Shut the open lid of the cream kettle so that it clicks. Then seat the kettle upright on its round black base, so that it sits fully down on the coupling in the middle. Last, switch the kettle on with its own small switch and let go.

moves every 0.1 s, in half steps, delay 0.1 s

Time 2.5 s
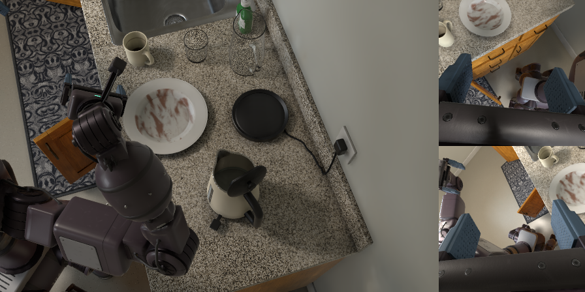C567 R436733383476556579591541498094e475779308 L362766443571562468461497408094e284805485

hold
R499492496 L498492498e484482499
R496474491502500498500e490474481 L497474493502500498500e461448492
R492458490e484452468 L495456493e450426483
R495454493e481444463 L495452495e452426478
R503466505e484450468 L501466504e456438476
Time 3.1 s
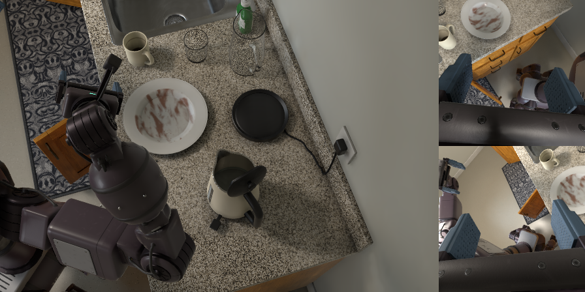C567 R435725381476555580591540499094e472770302 L361757441572562468460499408094e275791482

R509484514498500502500e490464478 L506486511498500502500e465458482
R508498512498500502500 L506500509e479480493
R503502505 L503504505e490494500
hold
L498496500500500500500
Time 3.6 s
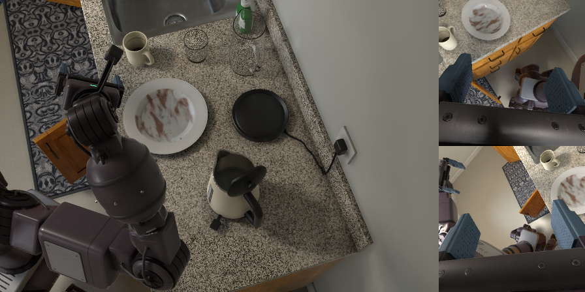C567 R437724383476557579591541498094e471766299 L362756443571562468460498408094e270785480

hold
R507504495500502500500
R527514489497506497500
R548524477495510495496
R565534463493512494500
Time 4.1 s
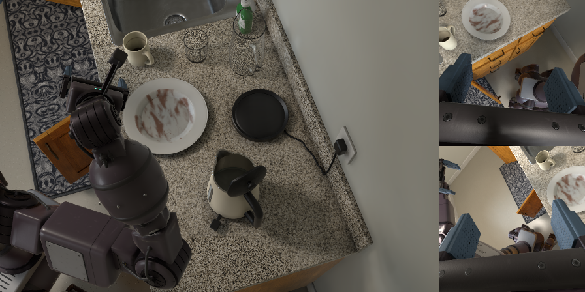C567 R442726380480558579592539494094e472771300 L362756443571562468460497408094e269785480

R579542455491516492494
R587546455491518492500e503558495
R587546455490518492497e493548466
R586546453490518492500e484536448
R586544451490518490500e480528441
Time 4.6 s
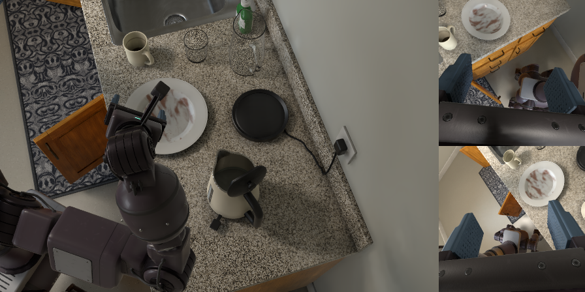C567 R464738368496565576592532477085e472786296 L362756443571562468460498408094e270785480

R588546453490518490500e476526438
R589546455490518492495e471516433
R588546453490520492500e472516439
R588546451490520490500e477516454
R590546454490518490500e475510454 L502500500
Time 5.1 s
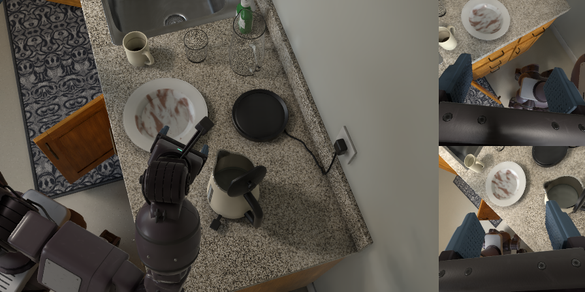C567 R488751354514571569588522458080e466792281 L362756442571562468460498408094e270785480

R589546455490518490495e476510458
R586544451492518490500
R588546451491518492497
R589546455490518492500
R587550455490520490497
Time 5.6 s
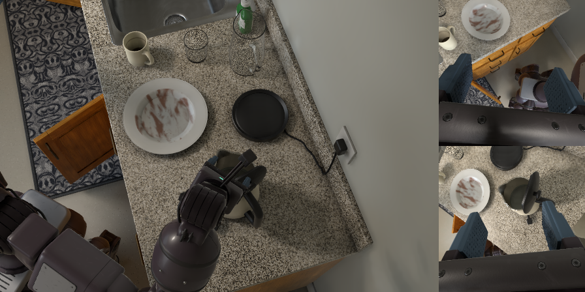C567 R512764341530575558581511443072e461796274 L362756443571562468460497408094e270785480

R583552454490522490500
R575562463490522490500
R556576479488522487500
R532582494488522489500
R509568506491518492500
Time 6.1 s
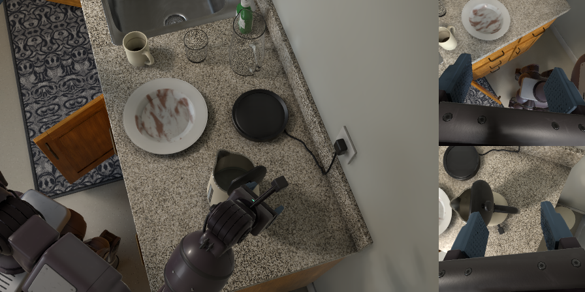C567 R528782333548577542569497427069e458803270 L362756443571562468460497408094e270785480

R498546510495512493500
R496522507
hold
hold
R486516517
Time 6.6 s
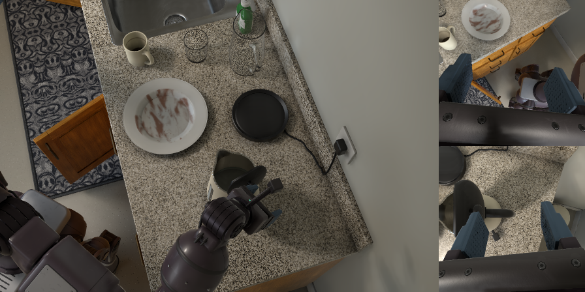C567 R528788334553576538564493424069e456806268 L362756443571562468460498408094e270785480

R472534535
R463542549
R459544559
R456542564
R458542565500500502500
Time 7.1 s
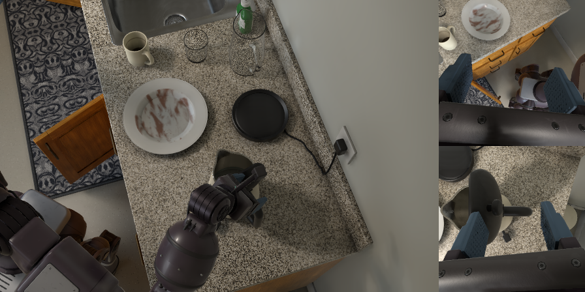C567 R518799348553576538564493424069e455810269 L362756443571562468460498408094e270785480

R466552556
R472562545
R482560529
R488550516
R494540509
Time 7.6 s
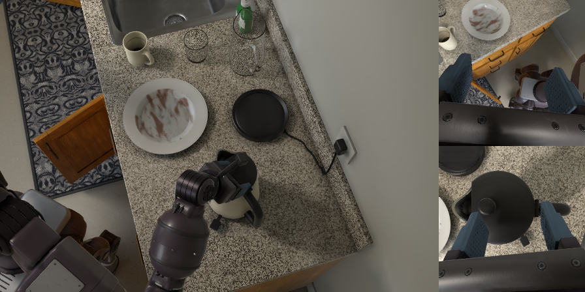C567 R512814358552577537564493424069e455815270 L362756443571562468460498408094e270785480

R497532503
R500530502
R500536502
R500536500
hold
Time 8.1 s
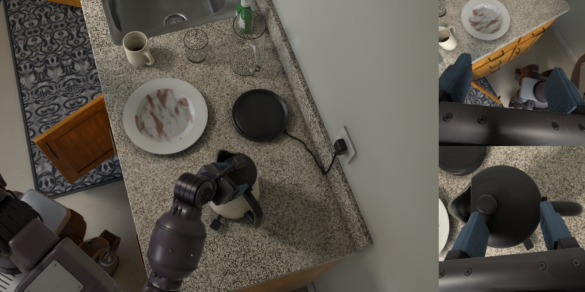C567 R511817359553575539564495423068e453818270 L362756442571562468460498408094e270785480

hold
hold
R505510495
R510488484494500501500
R516480463505506497500
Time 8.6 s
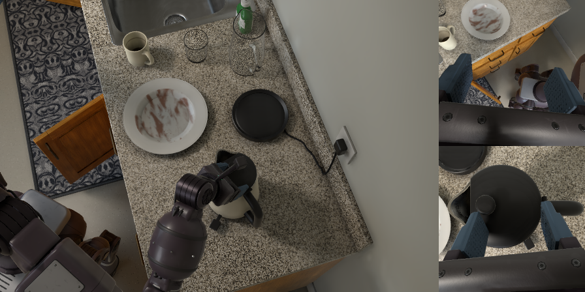C567 R511817358552576539564496423069e453818270 L362756443571562467460497408094e270785480

R516482442519510496500
R514500435527514498500
R513516437531516498500
R515526440533516499500
R514528442533516497500
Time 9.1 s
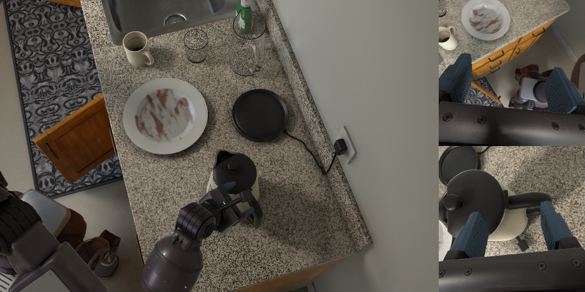C567 R516817341559564549554515417069e439832264 L362756443571562468460497408094e270785480

R514532452531516496500
R513540466531514498500
R513550478533514499500
R511556488533516499500
R511558494531516498500
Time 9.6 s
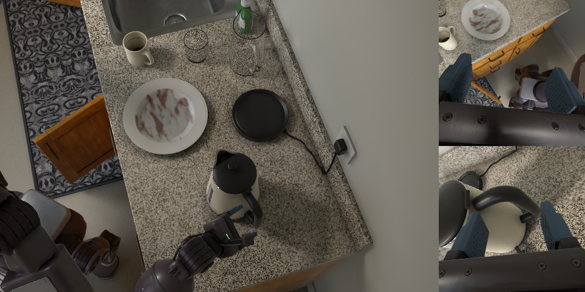C567 R519828332567548557543537418069e427847266 L362756443571562468460497408094e270785480

R512556501529514498500
R510548500525512499500
R506534499518508500500
R502518500508504500500
R500506502502502498500
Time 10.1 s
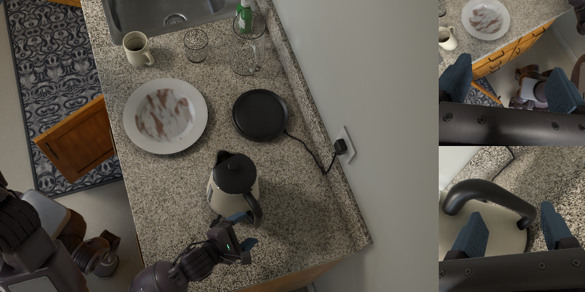C567 R521840332574534558535554423069e415862276 L362756443571562468460498408094e270785480

hold
hold
R516510510
R530520521
R539524529
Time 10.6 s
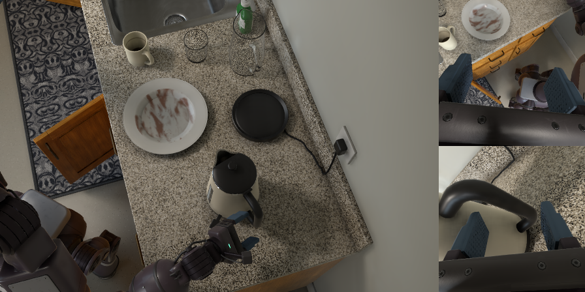C567 R524842334574534558535554423069e417862279 L362756443571562468460498408094e270785480

R539520529
R535516526
R530512523
R519508516
hold
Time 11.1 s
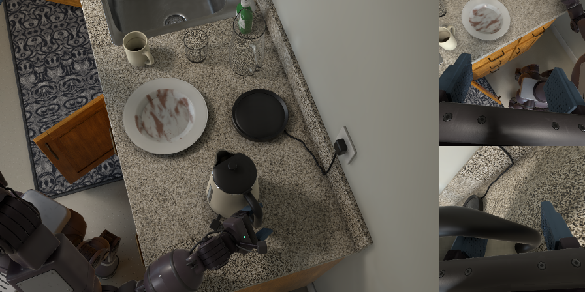C567 R533847341574534558535554423069e424862285 L362756443571562468460498408094e270785480

hold
R498500498500500500480
hold
R500500500
hold
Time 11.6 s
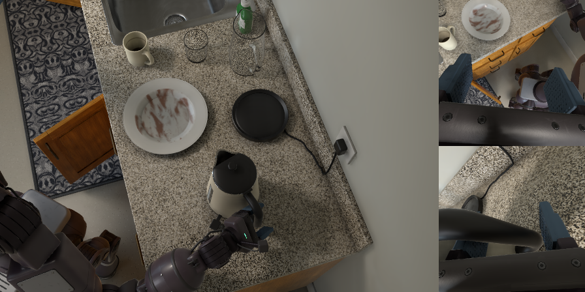C567 R533847341574534558535553423057e424862285 L362756443571562468460497408094e270785480

hold
hold
hold
R500498500505500503496
hold
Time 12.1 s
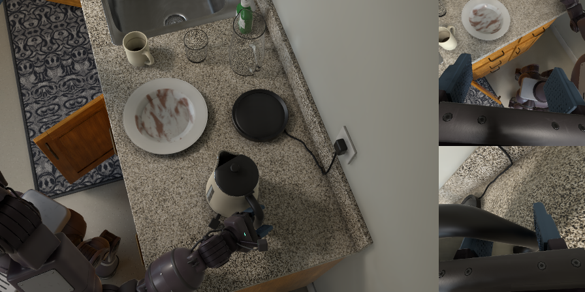C567 R533847341575534557536552422053e424862285 L362756443571562468460497408094e270785480

hold
hold
hold
hold
hold
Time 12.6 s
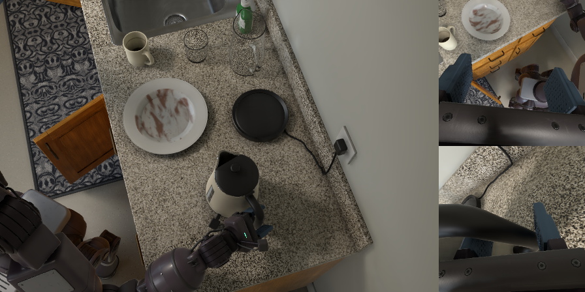C567 R533847341575534557536552422053e424862285 L362756443571562468460497408094e270785480

hold
hold
R498496500
hold
hold
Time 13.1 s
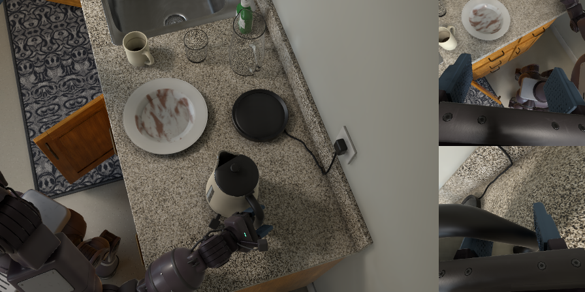C567 R533847341575534557536552422053e424862285 L362756443571562468460497408094e270785480

R498474498
R498450498
R498434500
R494436501513500507504
R494460501
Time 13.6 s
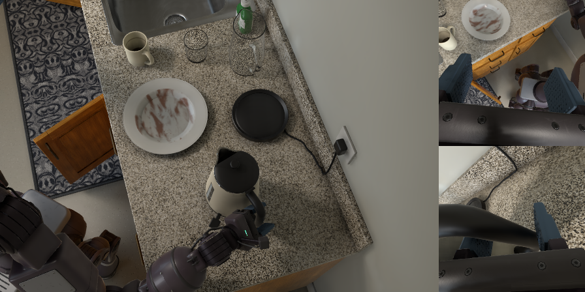C567 R533837341575535557536551422053e428859283 L362756443571562468460498408094e270785480

hold
R498496500
hold
hold
R496494499510500508500
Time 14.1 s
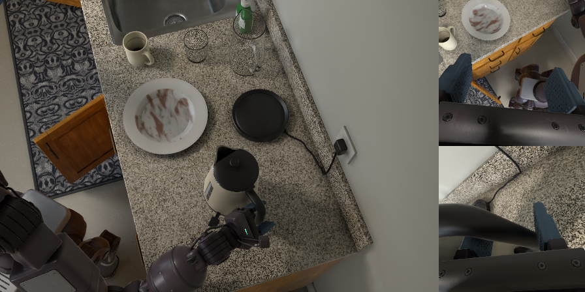C567 R533835341575534557536552422053e428859283 L363756443571562468460497408094e270785480

hold
R498494500511500506500
hold
R498494502511500506500
R499492506
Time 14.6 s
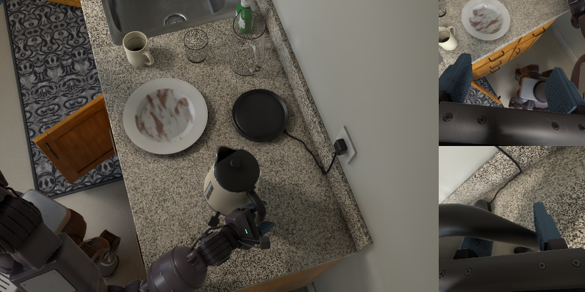C567 R533836341574534558535554423053e428859284 L363756443571562468460497408094e270785480

R500492510
R503492517
R505492524
R508490530507500506500
R509490535
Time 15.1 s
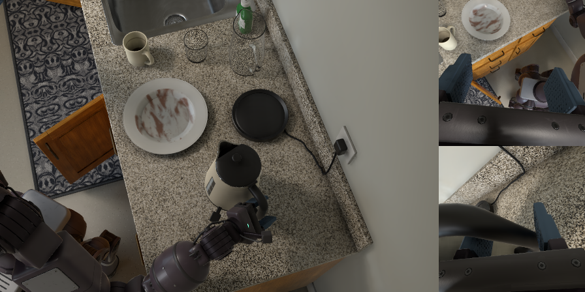C567 R535835346574534558535553423053e432859287 L363756443571562468460497408094e270785480

R512488541
R514488548507500504500
R515488554
R518490559
R521490566507500506500
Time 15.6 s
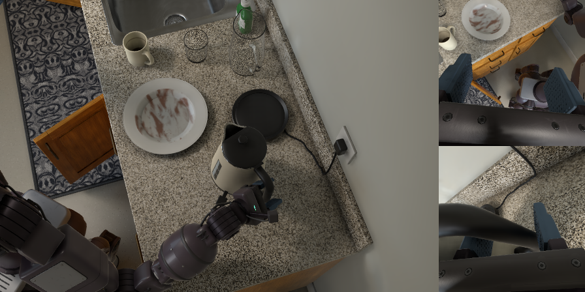C567 R540834360574534557536552422053e439858297 L363756443571562468460497408094e270785480

R522492572
R524490579507502504500
R498494498509500506500
hold
R498492502
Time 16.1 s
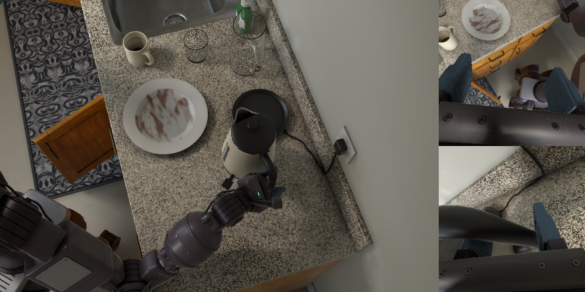C567 R542835365574536556535551421053e441858301 L362756443571562468461498408094e270785480

R498492500
hold
Re502494490
R498494500e509480465
R496494499509500506500e515464446
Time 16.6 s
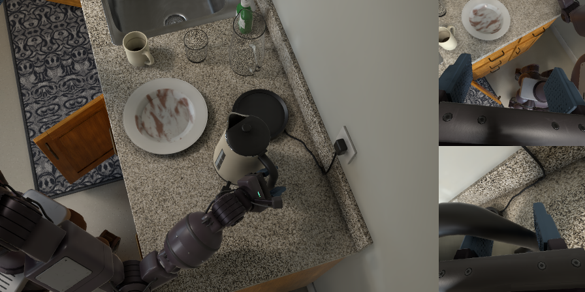C567 R542834365574535557536551422052e442856297 L363756443571562468460497408094e270785480

Re519454441
Re518450443
R496496499e519446447
Re519444451
Re520442455
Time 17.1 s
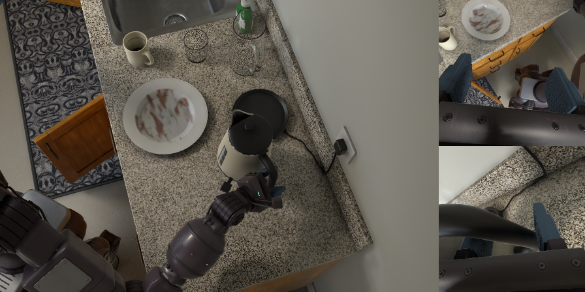C567 R542835365574535557536551422052e446845285 L363756443571562468460497408094e270785480

Re518450465
R496494499
R496494499
hold
hold
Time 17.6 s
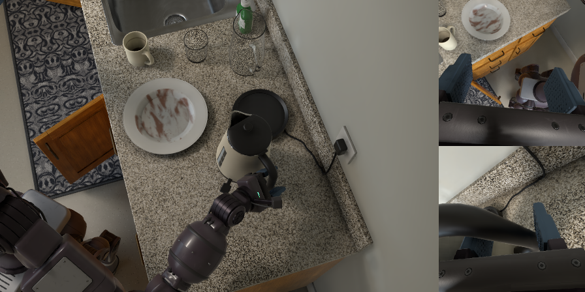C567 R542835365575535557536551422052e449836278 L363756443571562468460497408094e270785480

hold
R497492503
R499492506
R502492511
R503490515
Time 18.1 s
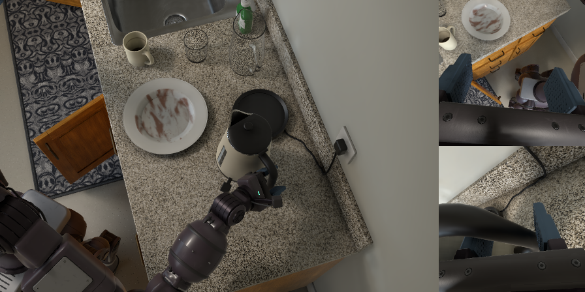C567 R542835366575535557536551422052e450836279 L363756443571562468460497408094e270785480

R504488519507500506500
R504490521
R505490526
R506490530
R509490535
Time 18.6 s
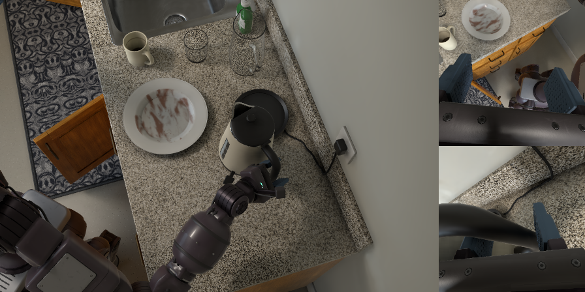C567 R545834373575535557536550421052e453836285 L363756443571562468460497408094e270785480

R510490539507500506500
R512490541507500504500
R511490545507500504500e520496541
R512494550
R516492552507500504500
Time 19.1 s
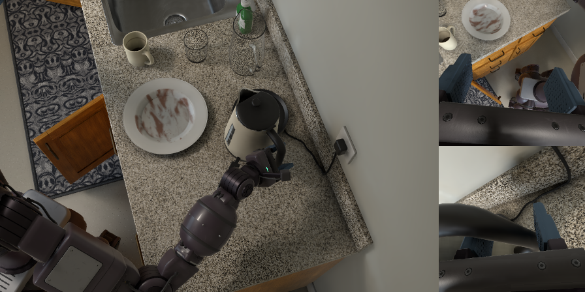C567 R549833385575535556536549421052e458836296 L363756443571562468460498408094e270785480

R514496550
R513496546
R510496541509500506500
R510494539507500504500
R509496537
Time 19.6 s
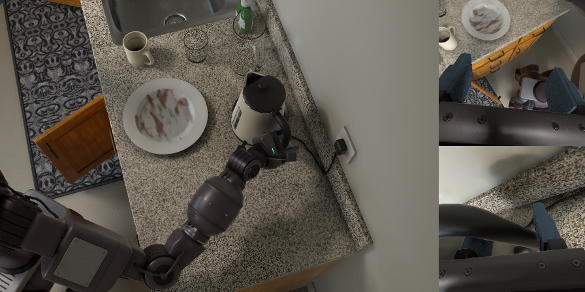C567 R553834396575536556537548420052e461836307 L363756443571562468460497408094e270785480

R507498532
R505496526
R504494521
R502494519507500506500
R503496517
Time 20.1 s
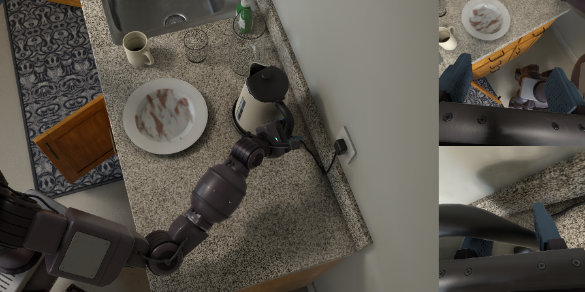C567 R556836405575536555537547420052e463836317 L363756443571562468460497408094e270785480

R501496513
R498494508509500504500
R497492503
hold
hold
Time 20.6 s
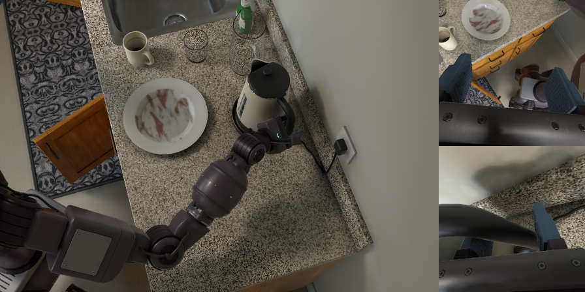C567 R557836407575536555537546420052e464836320 L363756443571562468460497408094e270785480

hold
hold
R494492499
hold
hold
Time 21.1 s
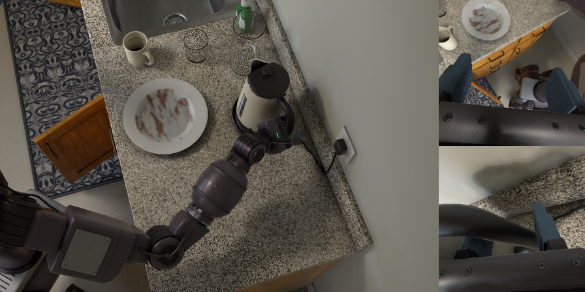C567 R556836407575536555537546420052e463836320 L363756443571562468460497408094e270785480

hold
R496494499
R496496499
R494500499
R494504499
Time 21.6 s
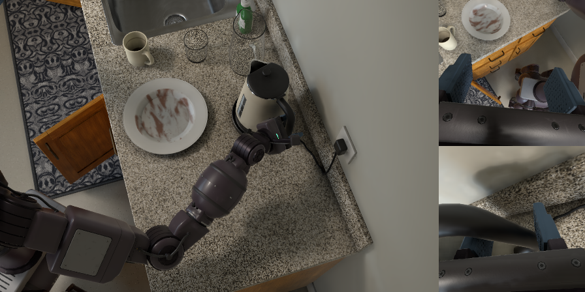C567 R556837407575535555537546420052e463837320 L363756443571562468460497408094e270785480

R494506499
R496506499
R496508499
R496508499
R496506499
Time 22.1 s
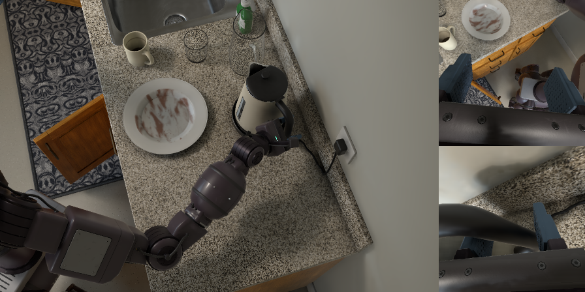C567 R556841407575536555537546420052e462838320 L363756443571562468460497408094e270785480

R496504501
hold
hold
hold
R500502500498500500517
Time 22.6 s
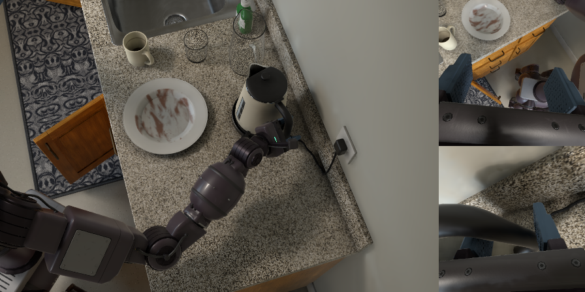C567 R556842407575535556537547420052e461839320 L362756443571562468460497408094e270785480

hold
R498502500
hold
hold
hold
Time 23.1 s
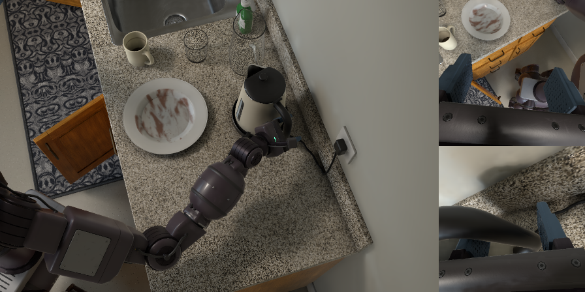C567 R555842407576535556538546420069e462839320 L362756443571562468460497408094e270785480

R497500497
R483492486e497500475
R465484474
R452478465
R448480466498498502490
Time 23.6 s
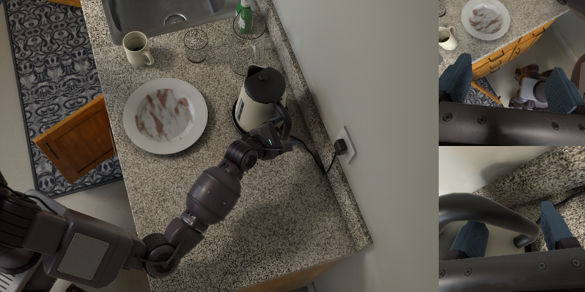C567 R549839402575535555537547420069e459841312 L362756443571562468460497408094e270785480

R452490478487492501500
R457502491479486502478
R459512500475480503500
R462518504471478502479
R464518505471478502500
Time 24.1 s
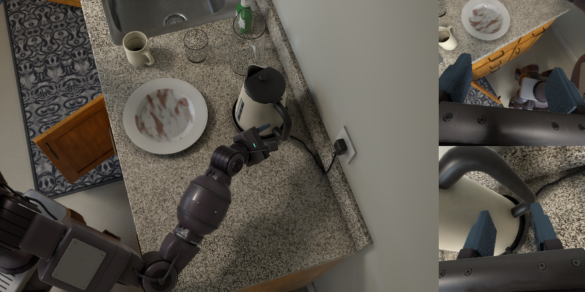C567 R537840400567547558548532418036e461834302 L362756443571562468460497408094e270785480

R465520503471478504488
R463520502471478504500
R464518505471478504488
R464518505471478504500
R464516505471478502489
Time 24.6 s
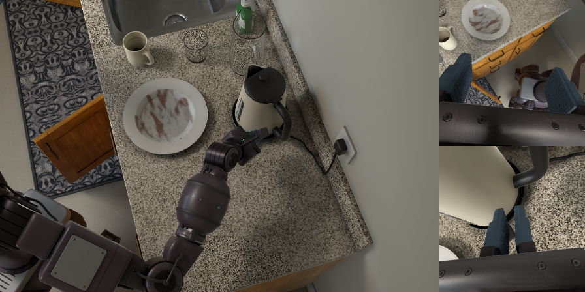C567 R527845401553564555564512424011e465824298 L362756443571562468460497408094e270785480

R468522507471480502500
R477526513475482503500
R495530525483488503500
R510530531
R510518522
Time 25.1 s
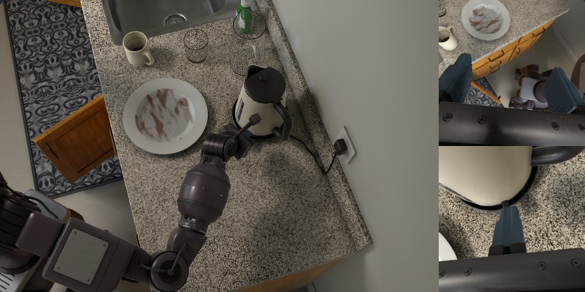C567 R523852406545575548573500432000e468821304 L362756443571562468460497408094e270785480

hold
R500498500
hold
hold
hold
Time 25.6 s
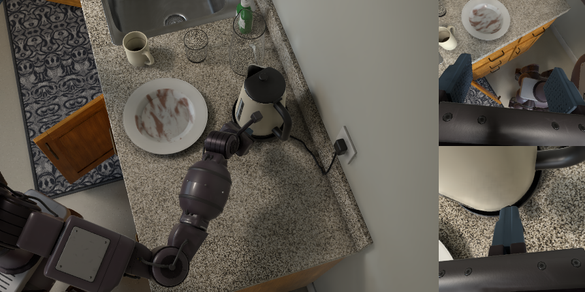C567 R524853407545575549573500432000e468822306 L362756443571562468460497408094e270785480

R502500498
R504502499
hold
hold
hold
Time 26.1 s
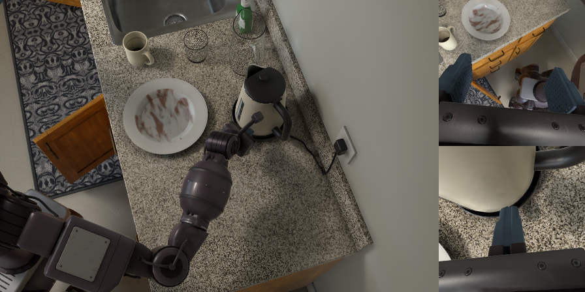C567 R524853407545575549573500432000e468822306 L362756443571562468460497408094e270785480

R498512502500498500500
R497526503
R498530502500498500500
R498526502
R500524500
R500524500
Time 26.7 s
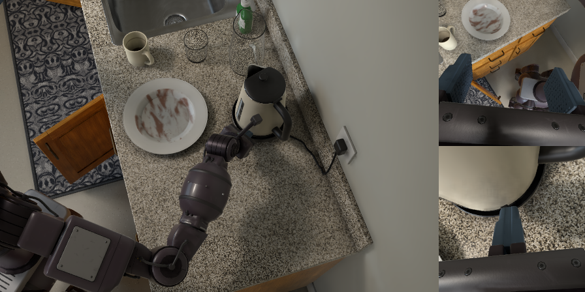C567 R524859407545575549574500433000e467825306 L362756443571562468460498408094e270785480

hold
R500508500
hold
hold
R497484495
R493458486500500500524
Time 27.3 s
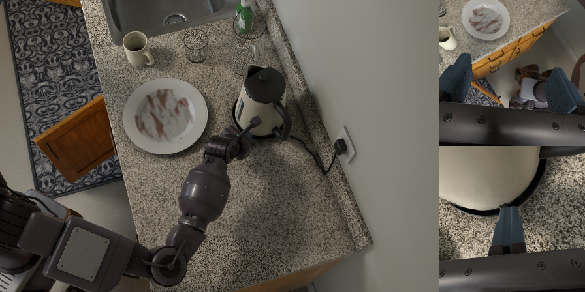C567 R524861407545574550574500433000e467826306 L362756443571562468460498408094e270785480

R482432468
R472426447500500500540
R466430438500500502540
R466440438500500502540
R472452449500500500540e492446441
